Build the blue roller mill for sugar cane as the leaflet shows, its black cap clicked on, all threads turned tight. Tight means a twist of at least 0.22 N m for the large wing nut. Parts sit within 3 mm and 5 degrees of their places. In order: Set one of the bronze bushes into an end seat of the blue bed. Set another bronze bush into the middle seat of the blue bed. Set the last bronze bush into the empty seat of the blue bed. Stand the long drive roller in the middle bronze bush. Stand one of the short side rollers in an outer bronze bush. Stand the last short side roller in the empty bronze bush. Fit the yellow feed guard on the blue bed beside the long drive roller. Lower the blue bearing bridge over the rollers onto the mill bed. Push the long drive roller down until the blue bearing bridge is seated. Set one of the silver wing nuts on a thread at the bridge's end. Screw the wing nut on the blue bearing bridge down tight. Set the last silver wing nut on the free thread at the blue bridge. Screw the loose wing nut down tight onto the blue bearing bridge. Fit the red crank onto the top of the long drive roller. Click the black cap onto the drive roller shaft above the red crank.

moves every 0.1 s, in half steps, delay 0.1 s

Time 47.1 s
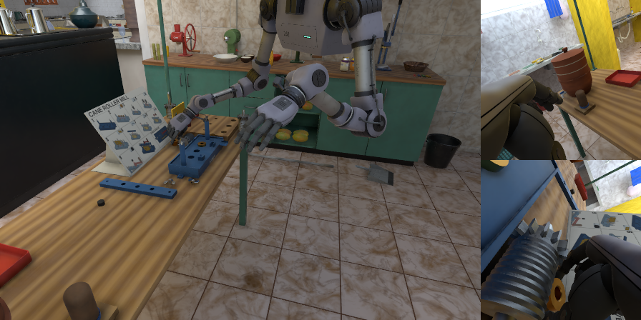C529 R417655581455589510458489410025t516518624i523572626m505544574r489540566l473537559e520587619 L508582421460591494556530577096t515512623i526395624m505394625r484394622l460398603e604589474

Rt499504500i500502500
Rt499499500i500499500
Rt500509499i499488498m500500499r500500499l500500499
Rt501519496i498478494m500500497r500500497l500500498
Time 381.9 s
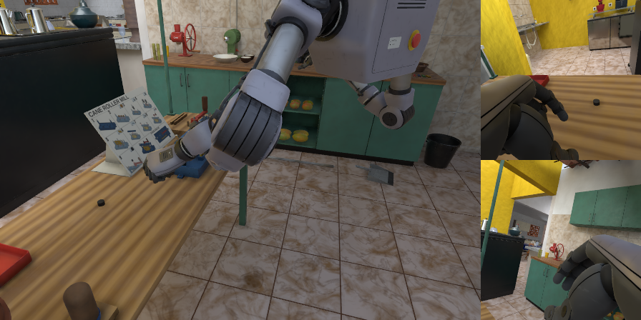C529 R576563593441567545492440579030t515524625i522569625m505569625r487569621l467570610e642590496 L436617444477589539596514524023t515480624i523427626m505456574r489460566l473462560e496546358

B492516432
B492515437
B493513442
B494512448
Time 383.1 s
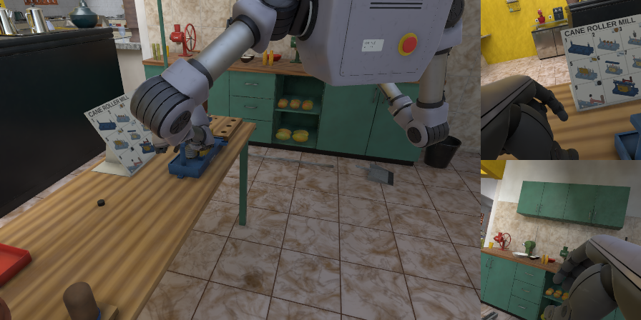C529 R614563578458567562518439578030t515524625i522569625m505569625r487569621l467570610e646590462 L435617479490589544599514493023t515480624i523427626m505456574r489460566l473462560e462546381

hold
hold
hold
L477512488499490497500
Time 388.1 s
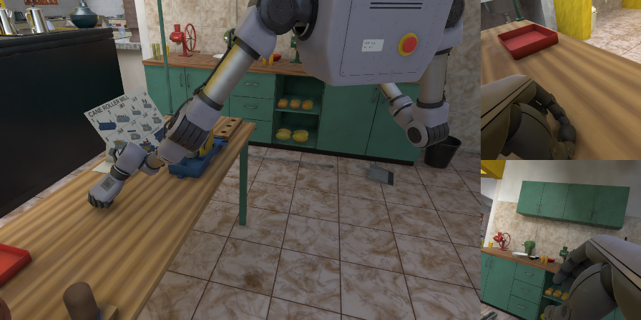C529 R615563578458567562517439578030t515524625i522569625m505569625r487569621l467570610e646590462 L377659456468590528554494584009t515470624i522437626m505456567r489460560l473462555e466575424

Lm500500497l500499498
hold
Lt501493498m500499498r500499499l500499499
hold
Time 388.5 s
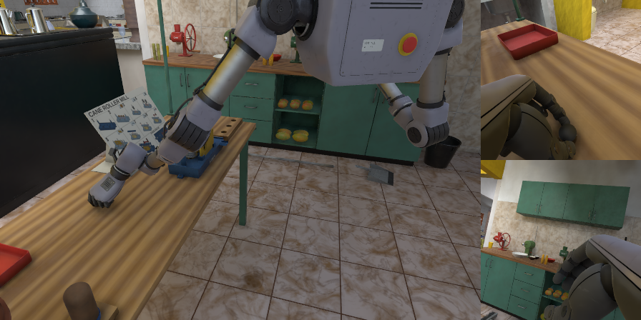C529 R615563578458567562517439578030t515524625i522569625m505569625r487569621l467570610e646590462 L377659456468590528554493584009t515470624i522437626m505456564r488459558l473461553e466575424

hold
L500474504
L503448514500504500500
L517432537500516500500t502492498i500508497r500499499l500499499
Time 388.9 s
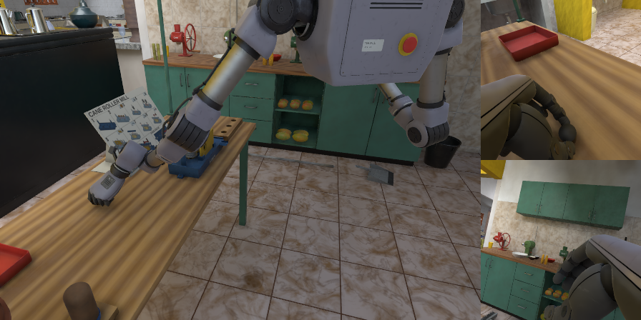C529 R615563578458567562517439578030t515524625i522569625m505569625r487569621l467570610e647590462 L377654457468590528555494584009t515470624i522437626m505455563r488458557l472461552e464573419

L537434557498526499500t502490497i499510496
L553436569501534498500t502488497i499511496
L560438573501538498500t502487496i499512496
L559440571500536500500t503485495i499514495
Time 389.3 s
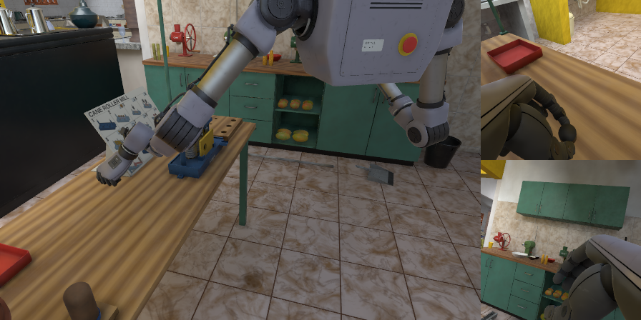C529 R615563578458567562517440578030t515524625i522569625m505569625r487569621l467570610e647590462 L387640470475591534571494570009t514470624i522438625m505455563r488457556l472460551e462567408

L560440573500536500500t503483495i499515495
L558440572500538500500t503484495
L560440573501538498500
L558440572501538498500i499516494
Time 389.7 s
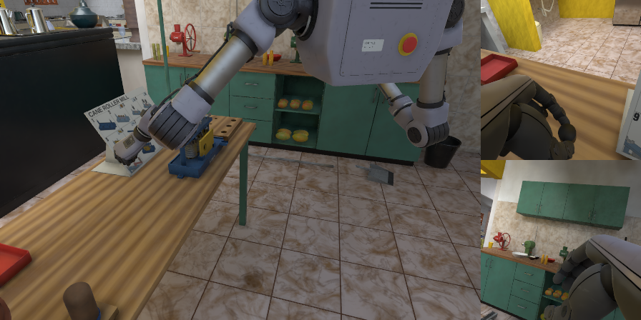C529 R615563578458567562517439578030t515524625i522569625m505569625r487569621l467570610e646590462 L399628485484591539587494549008t514469624i522438625m505455563r488457556l472460551e460564405

L560438573501538498500
L560440573500536500500
L560442573500536500500t504486496i499514495
L562448577500536500500t504488497i499512496m500500499r500500499
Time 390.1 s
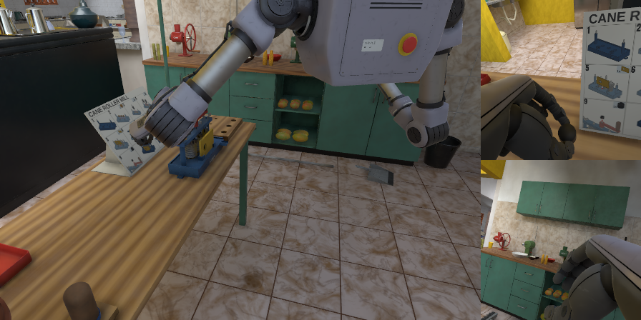C529 R615563578458567562518439578030t515524625i522569625m505569625r487569621l467570610e646590462 L412615501495591542597494524008t514470624i522438625m505455563r488457556l472460551e459564407

L561454579500536500500t503493498i499507498l500500499
L562460582503534499500i500506498
L564466586503534499500t502493498
L567474585500534500500m500500501r500500501l500500501
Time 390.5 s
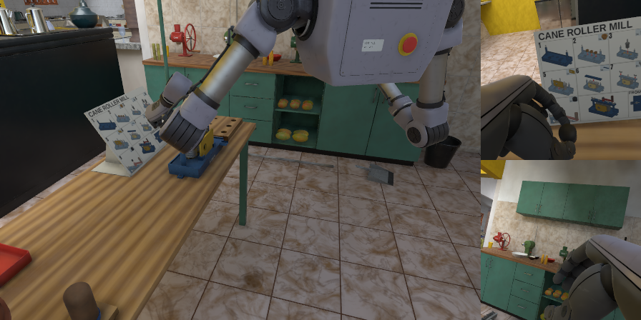C529 R615563578458567562518439578030t515524625i522569625m505569625r487569621l467570610e646590462 L426607518506591542600493500009t515470624i522437625m505455562r488457555l472460550e467575417

L569480586500534500500
L566486587500532500500
L559490580502528501500
L546494562502522501500
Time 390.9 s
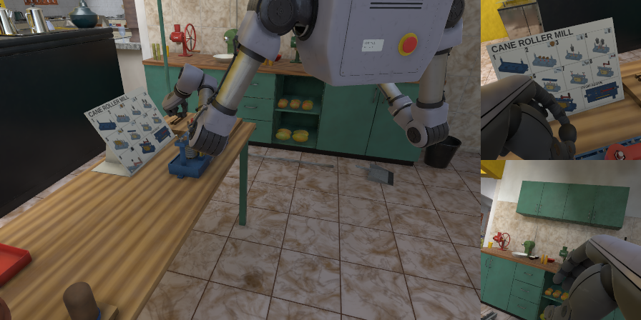C529 R615563578459567562518439578030t515524625i522569625m505569625r487569621l467570610e646590462 L440603535516591539597493477009t515470624i522437625m505455563r488457556l472460551e481585436

L533496542500516500500
L518498521
hold
L500502500
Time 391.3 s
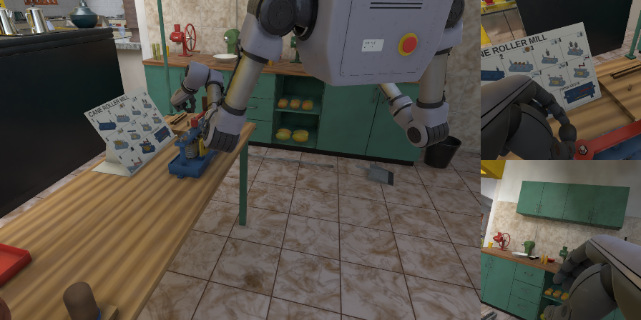C529 R615563578458567562517439578030t515524625i522569625m505569625r487569621l467570610e646590462 L445603541518591538595493470009t515470624i522437625m505455563r488457556l472460551e486587442

hold
hold
L502502501
L505504503
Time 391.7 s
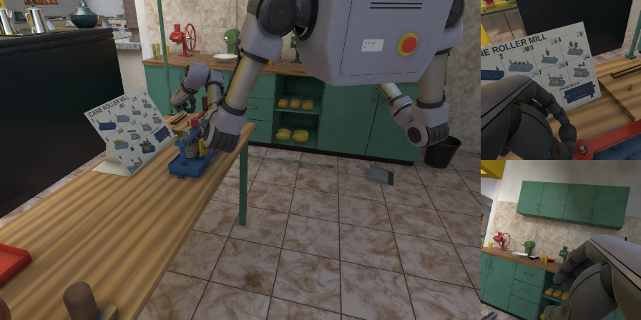C529 R615563578458567562517439578030t515524625i522569625m505569625r487569621l467570610e646590462 L445603541518591538595493470009t515470624i522437625m505455563r488457556l472460551e486587442

L508506505
L508506505
L507508504
L507506504
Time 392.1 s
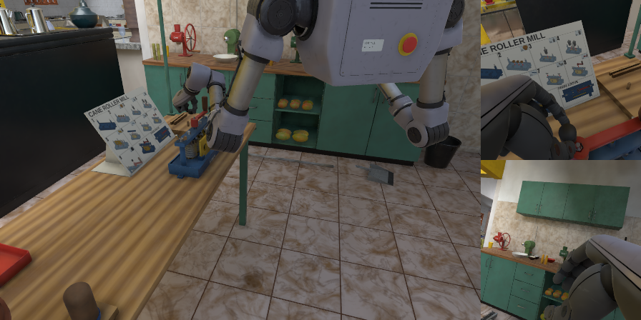C529 R615563578458567562517439578030t515524625i522569625m505569625r487569621l467570610e646590462 L446605542518591538595493470009t515470624i522437625m505455563r488457556l472460551e488588443

L508506505
L508506505
L508508505
L507506504
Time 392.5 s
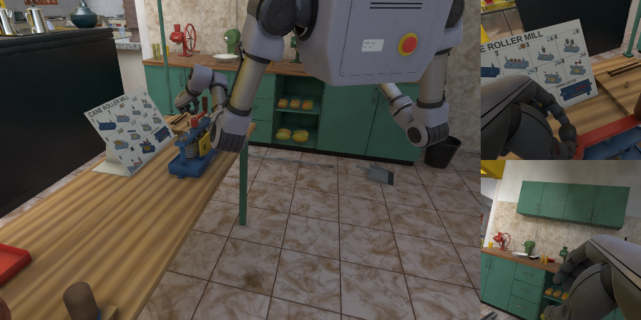C529 R615563578458567562517439578030t515524625i522569625m505569625r487569621l467570610e646590462 L448606543518591538595493470009t515470624i522437625m505455563r488457556l472460551e491588444

L503504502
hold
L500504500
L500508500
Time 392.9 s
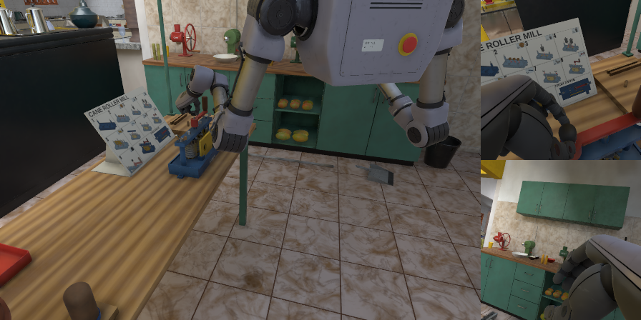C529 R615563578458567562518439578030t515524625i522569625m505569625r487569621l467570610e646590462 L448607543518591538595493470009t515470624i522437625m505455563r488457556l472460551e492589445

L500510500
L500510500
L500510500
L500510500t500493499
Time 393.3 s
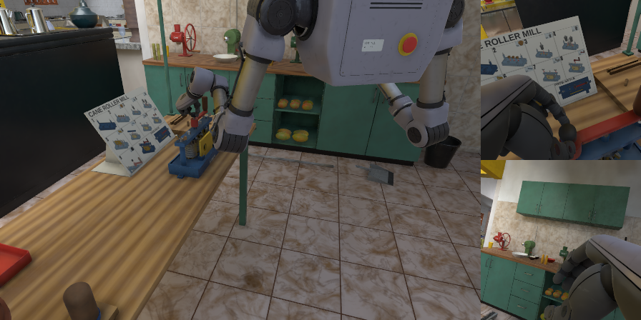C529 R615563578458567562517439578030t515524625i522569625m505569625r487569621l467570610e646590462 L448609543518591538595493470009t515470624i522437625m505455563r488457556l472460551e492589444

L500510500
L500510500t500492498i499508498
L500506500t501493498i499507498
Lt502493498
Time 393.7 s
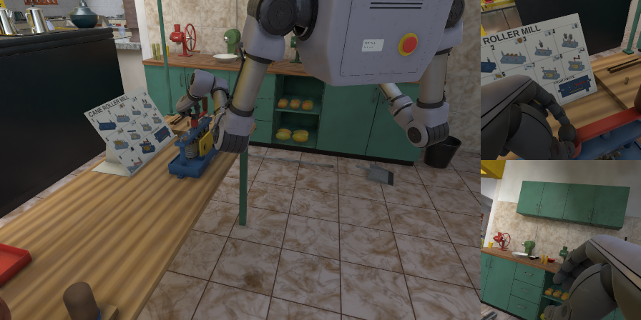C529 R615563578458567562517439578030t515524625i522569625m505569625r487569621l467570610e646590462 L448610544518590538595493470009t514470624i522438625m505455563r488457556l472460551e493589444

hold
hold
Lt501496499i500503499
Lt499500500i500501500
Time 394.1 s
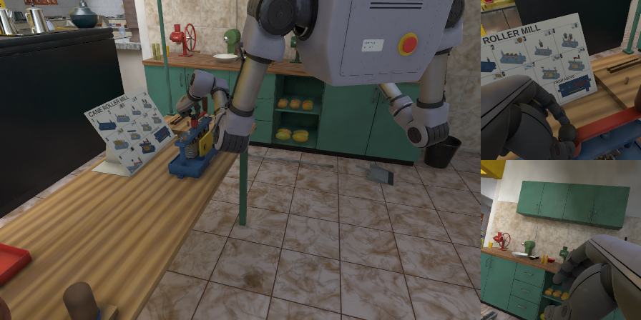C529 R615563578458567562517439578030t515524625i522569625m505569625r487569621l467570610e646590462 L448610544518591538595493470009t515471624i522437625m505455563r488457556l472460551e493589444

Li500499500
Lt499501500
Lt500501500i500499500
Lt500502500i500499500
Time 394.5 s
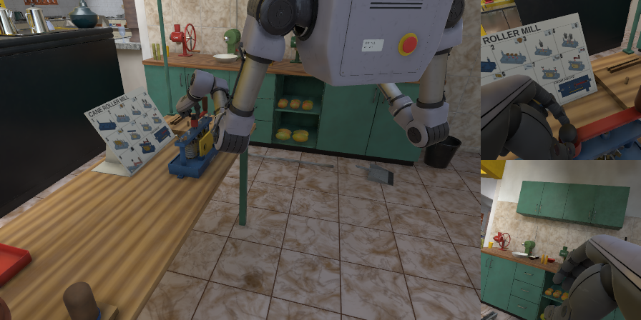C529 R615563578458567562517439578030t515524625i522569625m505569625r487569621l467570610e646590462 L448610543518591538595493470012t514472624i522436625m505455563r488457556l472460551e493589444

Lt500505500i500495500
Lt501505500i501494500m500501505r500502504l500502504
Lm500500506r500501505l500501504
Lm500500506r500501505l500501505
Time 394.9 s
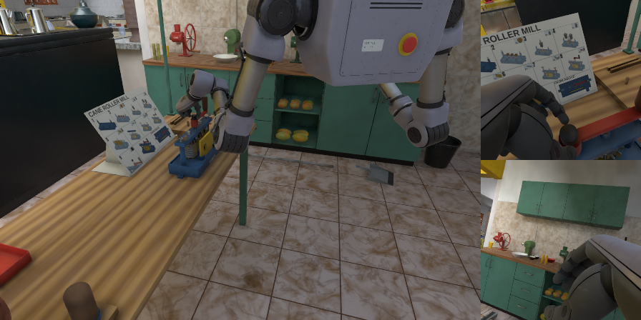C529 R615563578458567562517439578030t515524625i522569625m505569625r487569621l467570610e646590462 L448610543518591538595493470019t515477624i522430625m505456567r488459559l473461554e493589444

Lm500500506r500501506l500501504
Lm500501505l500501504
hold
hold
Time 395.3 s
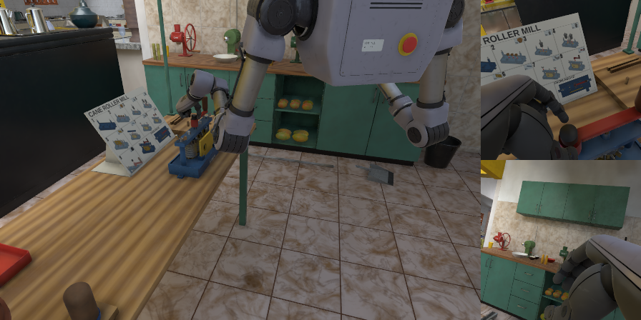C529 R615563578458567562517439578030t515524625i522569625m505569625r487569621l467570610e646590462 L448610543518591538595493470019t515477624i523430625m505456573r489460565l473462559e493589444

L500490500m500500501r500500501
L500474500
L500466500497502501500t500497500i500503500
L501476503490502501500t500495500i500504500
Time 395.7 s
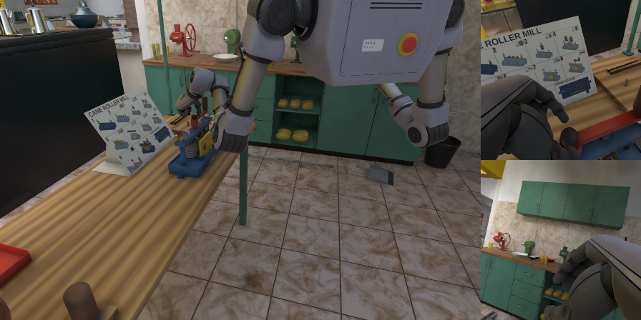C529 R615563578458567562517439578030t515524625i522569625m505569625r487569621l467570610e646590462 L448606543518591538595493470019t515477624i523430625m505456574r489460566l473462559e492588445

L500486504486502500500i500504500
L500494504483504501500t500496500i500504500
L501496503486504500500t500496500i500504500
Li500504500
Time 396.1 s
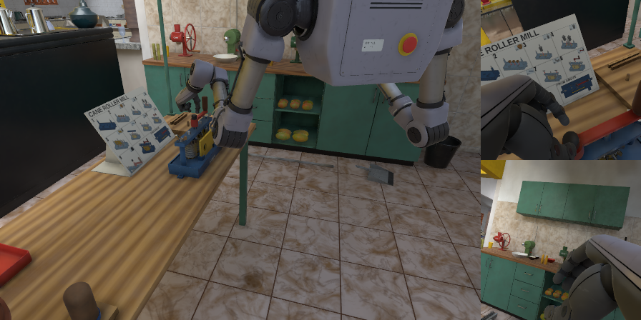C529 R615563578458567562518439578030t515524625i522569625m505569625r487569621l467570610e646590462 L449604544519594527594490468010t515471624i522436625m505456574r489460566l473462559e492587451

Lt500496500i500504500
Lt500496500i500504500
Li500504500
Lt500496500i500505500
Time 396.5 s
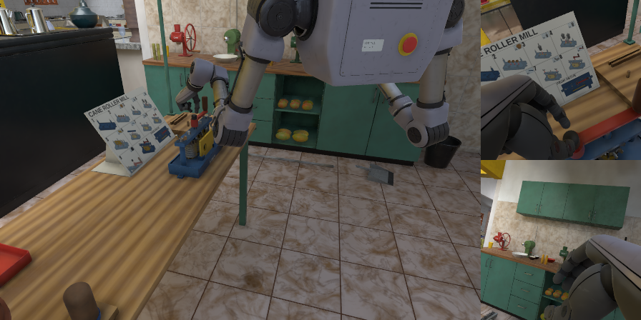C529 R615563578458567562518439578030t515524625i522569625m505569625r487569621l467570610e646590462 L449604544519594527594490468003t515467624i522441626m505456574r489460566l473462559e492587452

Lt500496500i500505500
Lt500496500i500505500
L500504500t500496500i500505500
L500508500t500496500i500505500
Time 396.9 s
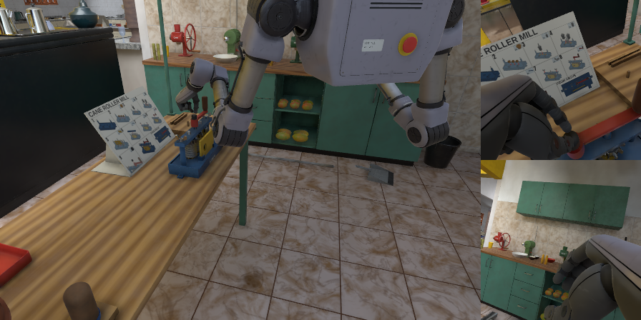C529 R615563578458567562517439578030t515524625i522569625m505569625r487569621l467570610e646590462 L449605544519594527594490468000t515463624i521446626m505456574r489460566l473462559e492587452

L500512500t500496500i500504500
L500512500t500496500
L500512500t500498500i500504499
L500512500t500493497i499510496m500500498r500500499l500500499
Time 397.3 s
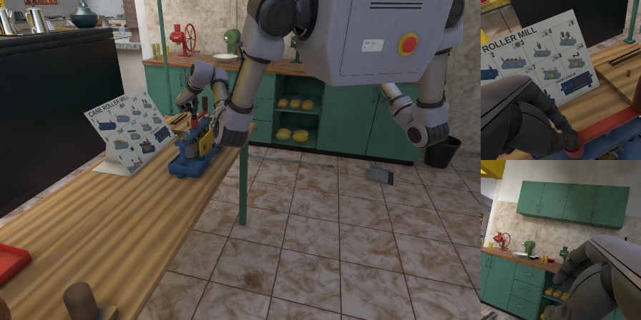C529 R615563578458567562517439578030t515524625i522569625m505569625r487569621l467570610e646590462 L448606544519594527594490468000t515460625i521448626m505456574r489460566l473462559e492588451

L501514498m500500497r500500497l500500498
L502518497t501492497
L505522496m500500497r500500497l500500498
L505526496
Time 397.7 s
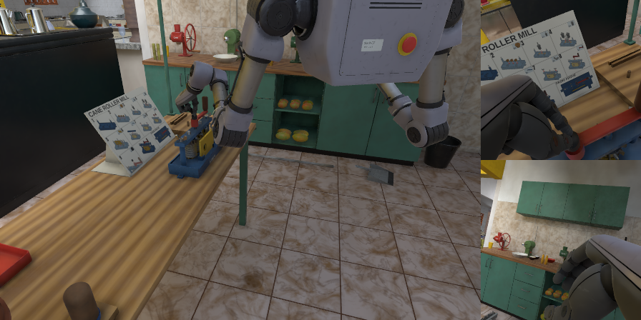C529 R614563578458567562518439578030t515524625i522569625m505569625r487569621l467570610e646590462 L448607544518594528594491468000t514462624i521450625m505456571r489460563l473462557e492588451

L507530497
L507534497
L507538497
L504502498500500500500
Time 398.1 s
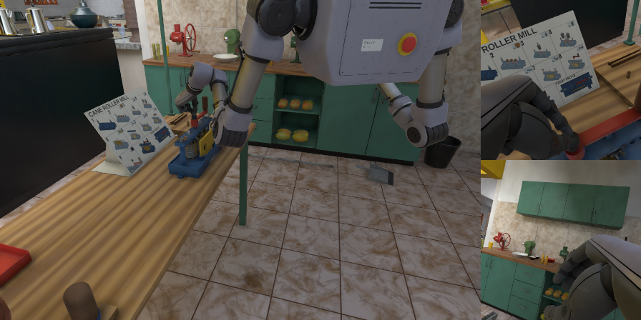C529 R614564578458567562518439578030t515524625i522569625m505569625r487569621l467570610e646590462 L448607544519594528594491468000t515462625i521451625m505456570r489460562l473462557e492588451

L507502497498500499500
Ll500500499
Lt501492497i499508497r500499499
Lt502491497m500500499
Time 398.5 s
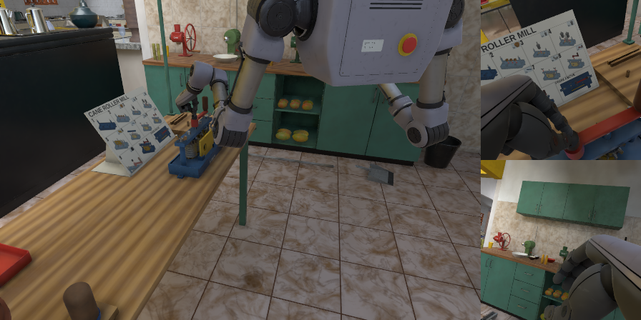C529 R614563578458567562518439578030t515524625i522569625m505569625r487569621l467570610e646590462 L448607544519594528594490468000t514460624i521451625m505456570r489460562l473462556e492588451

Lt502489497i499510496m500500498l500499499
Lt502488496i499511495r500500499l500499499
L501500498t502492498i499507497m500500497r500499497l500500498
L502492497497498501500t502493498i499506498r500500498l500500498
L502478497m500499500r500500499l500500499
